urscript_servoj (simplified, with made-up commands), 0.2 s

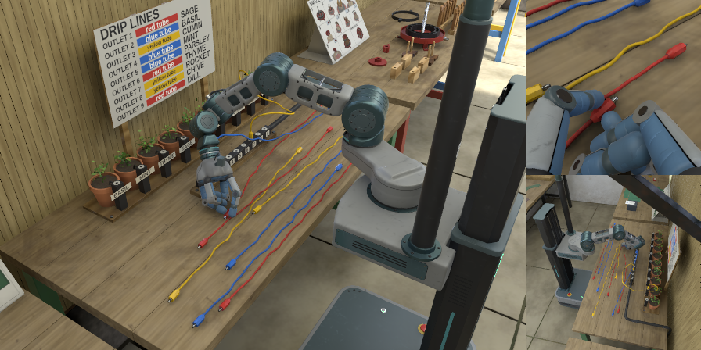R joints 29 -44 66 70 -63 53 51, 482 210 7, -53 41 -74, 84 34 -42, 4, tips 0 -28 160, -17 0 122, 0 -5 145, 23 0 94. Torso joints 551. Base. Camera -228 1054 916, 46 -68 -58, -83 -55 -1
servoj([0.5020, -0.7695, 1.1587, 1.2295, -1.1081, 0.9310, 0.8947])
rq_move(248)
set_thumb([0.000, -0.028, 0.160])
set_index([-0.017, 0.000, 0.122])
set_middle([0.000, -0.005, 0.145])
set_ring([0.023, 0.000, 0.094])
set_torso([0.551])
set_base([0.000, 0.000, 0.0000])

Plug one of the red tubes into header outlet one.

servoj([0.5092, -0.7801, 1.1602, 1.2263, -1.0900, 0.9219, 0.8834])
rq_move(254)
set_thumb([0.000, -0.007, 0.151])
set_index([-0.024, 0.000, 0.113])
set_middle([0.000, -0.015, 0.136])
set_ring([0.024, 0.000, 0.098])
set_base([0.000, 0.000, 0.0003])
